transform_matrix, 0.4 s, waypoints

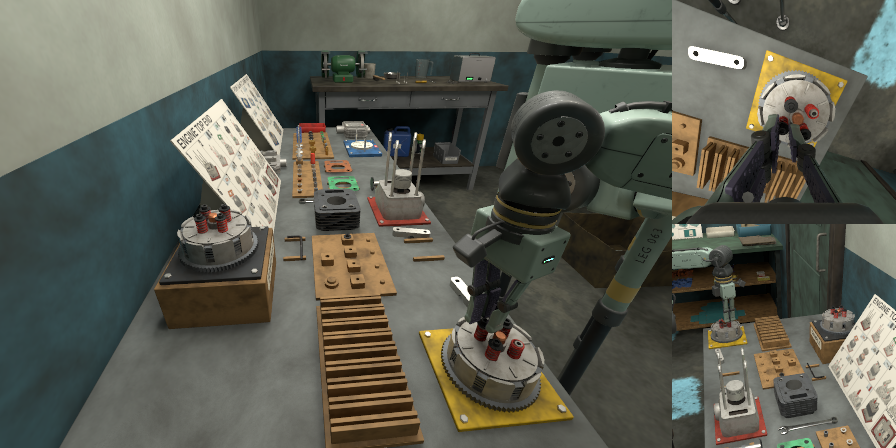R 538 23 106, 0 0 -100, 30 95 0, 12. Base. Camera 903 116 431, -58 -64 -51, -75 67 1
matrix: -0.955 0.298 0.001 0.538 0.298 0.955 0.003 0.023 0.000 0.003 -1.000 0.106; gripper: 0.012
base: 0.000 0.000 0.000

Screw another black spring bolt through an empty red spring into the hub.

matrix: -0.840 -0.542 -0.003 0.537 -0.542 0.840 0.004 0.023 0.000 0.005 -1.000 0.109; gripper: 0.013
